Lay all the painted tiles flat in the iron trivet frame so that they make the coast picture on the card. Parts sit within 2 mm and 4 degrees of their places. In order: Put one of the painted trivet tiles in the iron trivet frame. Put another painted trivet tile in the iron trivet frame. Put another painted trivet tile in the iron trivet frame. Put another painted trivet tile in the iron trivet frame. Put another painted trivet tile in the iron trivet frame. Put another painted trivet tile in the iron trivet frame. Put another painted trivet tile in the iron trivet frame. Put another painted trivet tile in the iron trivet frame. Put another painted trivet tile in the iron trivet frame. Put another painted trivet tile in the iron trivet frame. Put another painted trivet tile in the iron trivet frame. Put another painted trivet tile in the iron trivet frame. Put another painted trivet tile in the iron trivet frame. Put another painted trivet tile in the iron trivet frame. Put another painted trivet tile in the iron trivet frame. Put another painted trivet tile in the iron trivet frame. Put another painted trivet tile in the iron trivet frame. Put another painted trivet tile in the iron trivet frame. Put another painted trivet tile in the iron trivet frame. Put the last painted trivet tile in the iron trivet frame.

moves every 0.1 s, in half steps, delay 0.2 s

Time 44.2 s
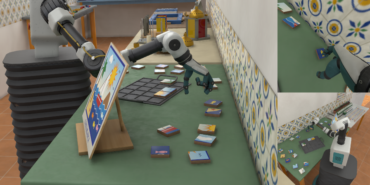C518 R555618615496600500600504507064t514507624i524586625m506586625r490540566l479539559e457588629

R535516433496542495500
R521520458497528497500
R510518478497514497500
R502510495497506499500
R498502501
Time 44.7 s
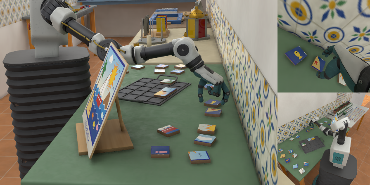C518 R566621595499600501595501468064t514507624i524586625m506586625r490540566l479539559e471579637

hold
hold
hold
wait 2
R493494505
hold
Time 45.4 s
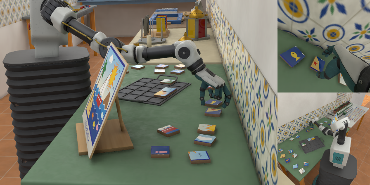C518 R566623594499600500594500465064t514507624i524586625m506586625r490540566l479539559e472578638

hold
hold
R494514502499500498500
R494532502
R493538503
R496524502
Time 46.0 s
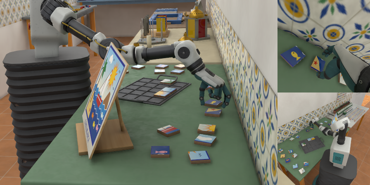C518 R566624594500600500594500465064t514507624i524586625m506586625r490540566l479539559e471579638

R494512502
hold
R495496504
Rt501505500i500495500m500495500
hold
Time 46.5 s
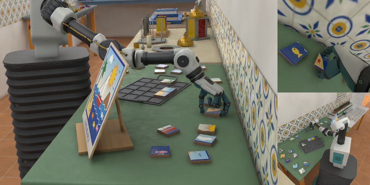C518 R566631594500600500594500465064t514507624i524586625m506586625r490540566l479539559e471580639

Rt500505500i500495500m500495500
Rt500504500i500495500m500495500
Rt500504500i500495500m500495500
Rt500503500i500499500m500499500
Rt501509499i500498499m500498499r500500498l500501498
Rt501514499i499496500m500496499r500500497l501500497
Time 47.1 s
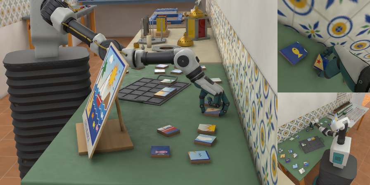C518 R566630594500600500594500465053t515511625i524580626m506580625r490540566l479539559e471580639

R496492502i499495500m500495499r500500497l501500497
R496482502t500513499i499492500m500492499r500500497l501501497
R496466502r500500497l501500498
R494448502i500492499r500500497l500500498
R496438502t501514498r500500497l500500498
R496446502
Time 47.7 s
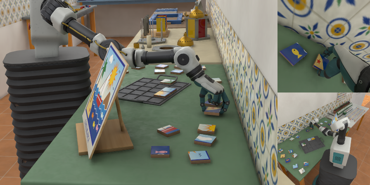C518 R566628594500600500594500465051t515513625i523580626m507580625r490540561l479540555e471580639

R497460503r500501498l500501498
R495478504
hold
R496494502r499501499l500501499
hold
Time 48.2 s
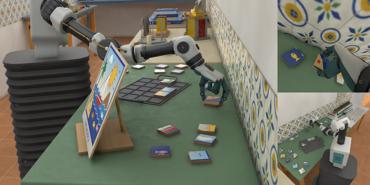C518 R566618594500600500594500465051t515513624i524579626m507579625r491541558l479540552e470579637

hold
Rr500501499 B498500502
B491498508
B481496518
B470493528
B460491536
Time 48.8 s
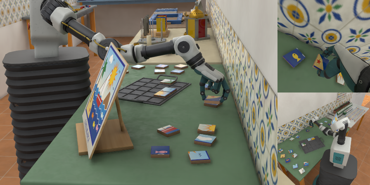C518 R566618596500600500594500467051t515513624i524579626m507579625r490542556l478541551e470579637

B451489545
B444487553
B439485557
B434483562
B431482564
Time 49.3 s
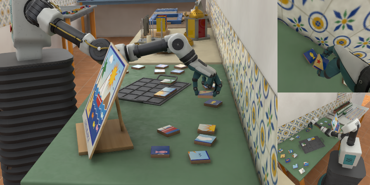C518 R561618613500600500598500481051t515513624i524579626m507579625r490542556l478541551e461579638

B429481566
B430482566
B432483564
B436484560
B442485554
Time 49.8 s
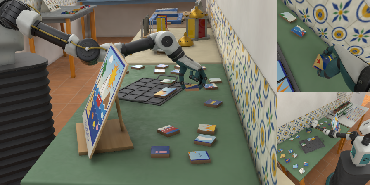C518 R549618636500600500600500504051t515513624i524579626m507579625r490542556l478541551e447578639

B449487549
B457490541
B465492533
B475495523
B486497513
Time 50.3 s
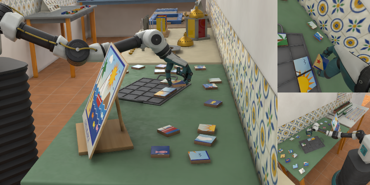C518 R537618652500600500598500522051t515513624i524579626m507579625r490542556l478541551e435578637

hold
hold
hold
hold
hold
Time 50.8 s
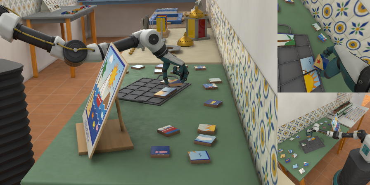C518 R535618655500600500597500525051t515513624i524579626m507579625r490542556l478541551e432579636

hold
hold
hold
hold
R486494509500506500500t502514498m499493498r500501499l500501500
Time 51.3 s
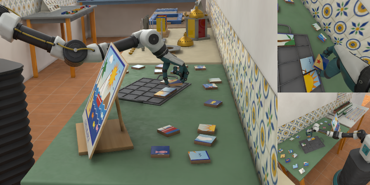C518 R535618655500600500597500525051t515513624i524579626m507579625r490542556l478541551e432579636

R475494523500512500500
R459496541500520500500
R449496557500526500500
R439496569500534500500
R430496580500538500500
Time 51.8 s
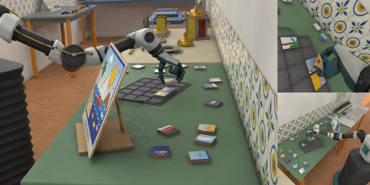C518 R530618660500600500599500515051t516513624i524579626m506579625r490543556l478542551e430583635

R426496583500542500500
R425496587500542500500
R425496587500542502500
R425498587500542502500
R425504587500542502500
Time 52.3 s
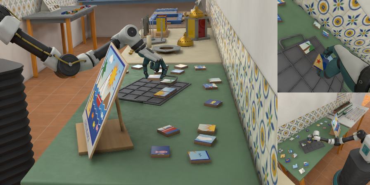C518 R512618680501600500598499481051t516513624i524579625m506579625r490543556l478542551e420595648

R430514582498540502500
R449520557498528502500t500514498m500494499
R471518531500514500500
R488512510500506500500
hold
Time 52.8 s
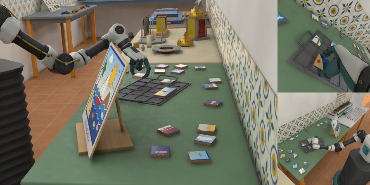C518 R497621698500600499588500452051t516513624i524579625m506579625r490543556l478542551e410596668

hold
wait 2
R498496500
R500496500
hold
hold
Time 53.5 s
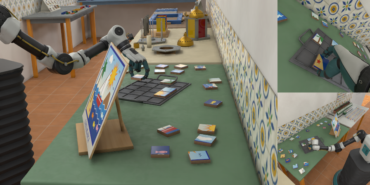C518 R496623699500600499587500450051t516513624i524579625m506579625r490543556l478542551e409597670

hold
R498512500500498498500t499514499
R498526500502496498500
R498528498
R500514498
R498504500
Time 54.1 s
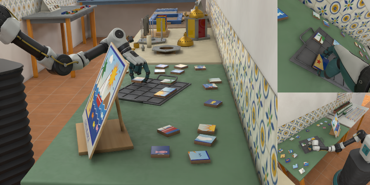C518 R497627699500600500588500452051t514513624i524579625m506579625r490543556l478542551e408598669

R496502501t501511499i499495500m500495499
R496498501t500504500i500498500m500498500
Rt500499500i500501500m500501500
Rt500497500i500503500m500503500
Rt500495500i500505500m500505500
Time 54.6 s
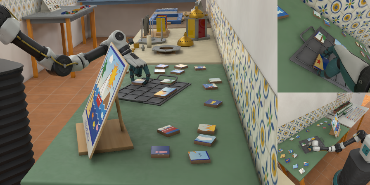C518 R497628699501600500588500452053t514512625i524580626m506580625r490543556l478542551e408598668

Rt500495500i500506500m500505500r500498504l501498503
Rt501497500i500504500r500499504l500499503
Rr500498507l500499504
R498492500l500499502
R498478502r500500503l501498504
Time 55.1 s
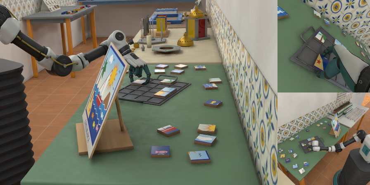C518 R497629699500600500588500452064t515507625i524586626m506586625r490542559l478541554e408598668

R494462507500496500500r500500502l501499504
R485448532500480500500r500500502l501499503
R474446558500462500500t500501500l500500502
R465458581500450500500r500500501
R459476590500444500500
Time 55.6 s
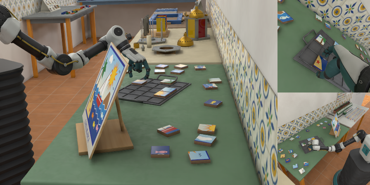C518 R495622703500600500591500460064t515507625i524587626m506586625r490541565l479539559e408597670

R458490593500442500500
R459496592500442500500
R461498592500442500500
R461496592500442500500
R458496593502442500500
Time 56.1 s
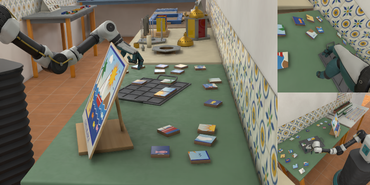C518 R485618725500600500600500507064t515507625i524587626m506586625r490541566l479539560e401597678

R459496592502442498500
R459506592502442500500
R462514586502446500500
R472520566500460500500
R482522539500476500500
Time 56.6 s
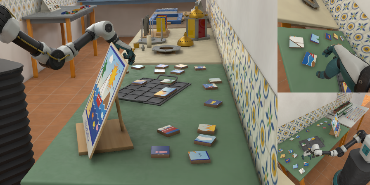C518 R475619748500600500584500555064t515507625i524587626m506586625r490541566l479539560e397594685

R491512514502490500500
hold
hold
R498496500500500498500
hold
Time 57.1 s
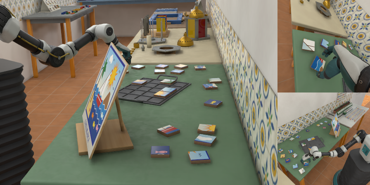C518 R472623756499600500574500567064t515507625i524587626m506586625r490541566l479539560e396592688

hold
R498516500
R500534500
R500538500
R500524500
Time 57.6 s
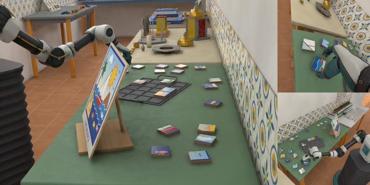C518 R472625756500600500574500567064t515507625i524587626m506586625r490541566l479539560e396592688

R496512499
R496502499
hold
Rt500505500i500495500m500495500
Rt500509500i500490500
Rt500504500i500495500m500495500
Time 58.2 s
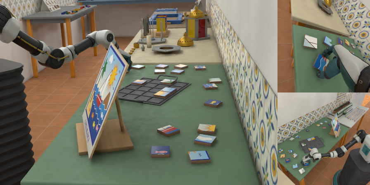C518 R473630756500600500574500567064t515507625i524587626m506586625r490541566l479539560e396593687

Rt500499500i500495500m500495500
Rt500502500i500498500m500499500
Rt500509499i500497499m500498499r500500498l500500498
Rt501515498i499496499m500497499r500500497l501500497
Ri499495499m500495499
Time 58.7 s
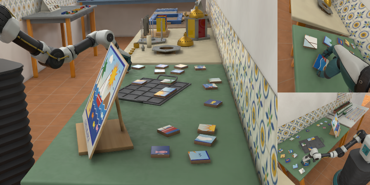C518 R473630756500600500574500567054t515511625i524579626m506580626r490541566l479539560e396593687

R498492500t501513499i499491500m500493499r500500497l501501497
R498478500m500492499r500500497
R499460496i500491499l500500498
R503444476500498500500i500493499m500494499r500500497l500500498
R509440449500496500500
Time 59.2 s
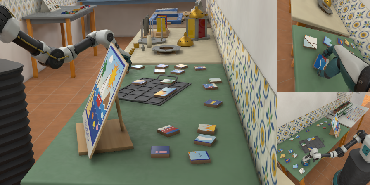C518 R473629756500600500574500567051t515513624i524579626m506580625r490541561l479540555e396593687

R517452418500492500500t501515498r500501497l500501498
R520472396498490500500
R524486382498488502500
R525492381500488502500t501514498i499493499r499501499l500501499
R524496382500488500500
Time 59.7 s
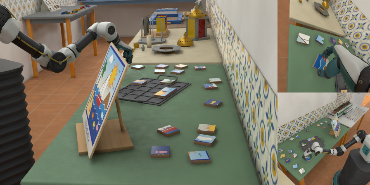C518 R476618741501600500571499571051t515513624i524579626m507580625r490541557l479540552e400597679

R522496382500488500500
R524496382500488500500
R525496381500488502500
R525496381500488502500
R525496381500488500500
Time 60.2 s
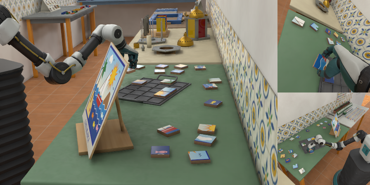C518 R483618711501600500563499578051t515513624i524579625m507580625r490542557l478541552e410604651

R524496382500488500500
R524498384500488500500
R524504384500488500500
R520512392500490500500
R514518421
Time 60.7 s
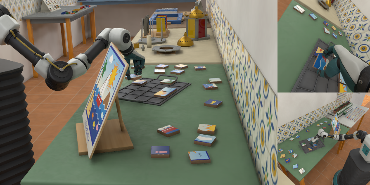C518 R491618681500600500554500584051t515513624i524579625m507580625r490542557l478541552e419595614

R507518457502496500500
R501512486
hold
hold
hold
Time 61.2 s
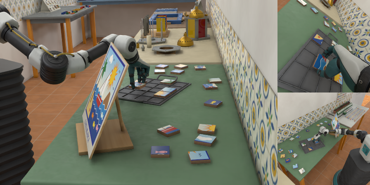C518 R495623665500600501549499587051t515513624i524579625m507580625r490542557l478541552e420582596

R498512500498502500500
R498526502
R495528503
R496514501500500498500
R496506499
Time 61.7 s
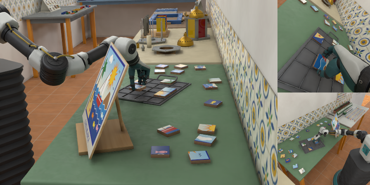C518 R495626665500600500550500587051t515513624i524579625m507580625r490542557l478541552e419585597

R498502500t501511499i499495499m499495499r500501499
Rt500504500i500498500m500498500
Rt500499500i500501500m500501500r500499500
Rt500497500i500503500m500503500r500499500
Rt500495500i500505500m500505500
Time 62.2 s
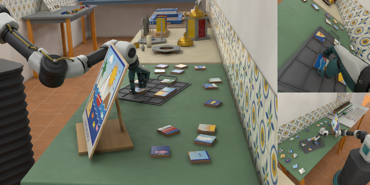C518 R495629665501600500550500587052t515513624i524580625m506580625r490543556l478542551e418586598

Rt500495500i500506500m500506500r500499502l500499501
Rt500497500i500504500m500504500r500499506l501498506
Ri500501500m500501500
R496492499l500499502
R496478501500498500500r500500502l500500502
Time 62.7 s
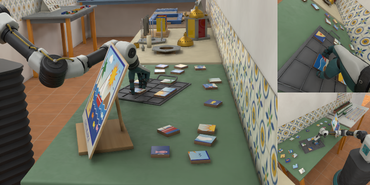C518 R495629665501600500550500587064t515507624i524586625m506587625r490541559l478540553e418586598

R496460501500494500500r500500502
R492436500500482500500r500500502
R488420498500468500500r500500502l500500502
R482410496500458500500r500500502
R477414493500454500500
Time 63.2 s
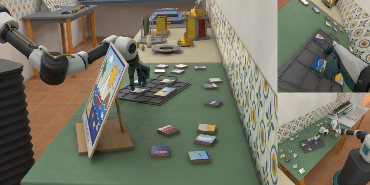C518 R494622665501600500545500589064t515507624i524586625m506586626r490540564l478539558e420582596

R474414488500452500500l501500500
R470414486500450502500
R465414481500450502500
R462416478500450502500
R459418471500452502500
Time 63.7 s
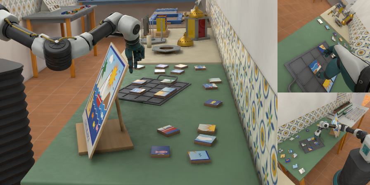C518 R489601663501600500508500600064t515507624i524586625m506586626r490540566l479539559e426569594

R457422471500452502500
R464438474500462500500
R475456483500474500500
R486476491500488502500
hold
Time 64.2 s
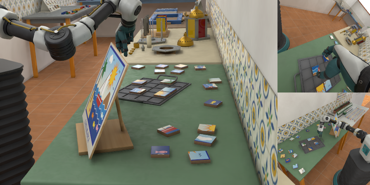C518 R480583656501600500468500595064t515507624i524586625m506586626r490540566l479539559e428559593

hold
hold
hold
B500499500
B499496498
B498491496
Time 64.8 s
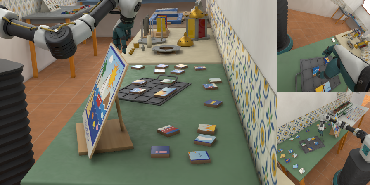C518 R479580655500600500463500593064t515507624i524586625m506586626r490540566l479539559e429559593

B497487494
B496482493
B495478491
B494473489
B493469487
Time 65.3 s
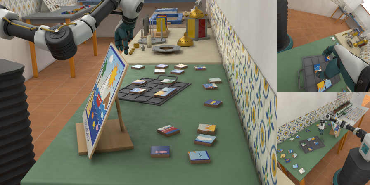C518 R482580649500600500464500593064t515507624i524586625m506586626r490540566l479539559e430559588

B493465486
B492462484
B491459483
B490457482
B489454481
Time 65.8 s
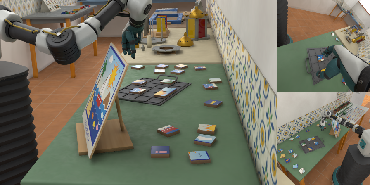C518 R490580628500600500469500595064t515507624i524586625m506586626r490540566l479539559e436559569

B489453480
B489451479
B489451479
B489451479
B488451479
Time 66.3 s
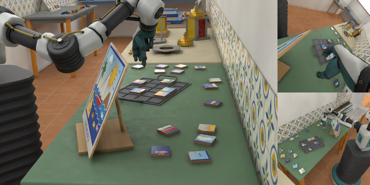C518 R501580596500600500475500597064t515507624i524586625m506586626r490540566l479539559e443559541

B488451479
B489452480
B490453481
B490455482
B490458482
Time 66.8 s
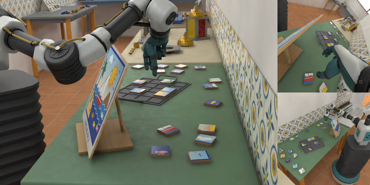C518 R510580561500600500483500598064t515507624i524586625m506586626r490540566l479539559e448559511

B491460483
B492463485
B493467486
B493471488
B494475489
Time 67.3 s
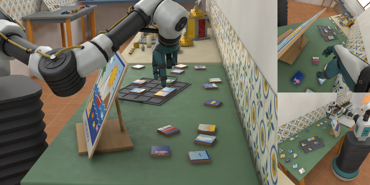C518 R515580531500600500489500599064t515507624i524586625m506586626r490540566l479539559e451559485

B496479491
B497484493
B498488495
B498493497
hold
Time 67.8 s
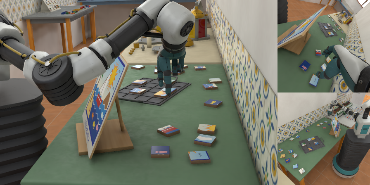C518 R518580514500600500492500600064t515507624i524586625m506586626r490540566l479539559e451559470

hold
hold
hold
R498498498
hold
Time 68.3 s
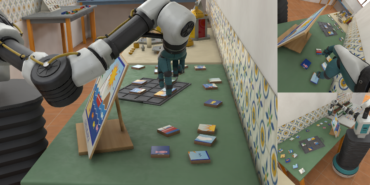C518 R518580512500600500493500600064t515507624i524586625m506586626r490540566l479539559e451559468

hold
hold
R498514504
R499534508500502500500
R499558512500506500500
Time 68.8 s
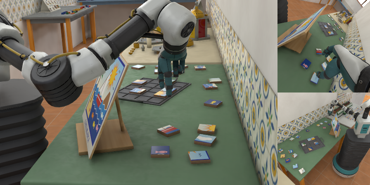C518 R518580511500600500493500600064t515507624i524586625m506586626r490540566l479539559e451559467

R499572514500508500500
R497580514500506500500
R495582515500506498500
R491580513500508498500
R489582513500510500500
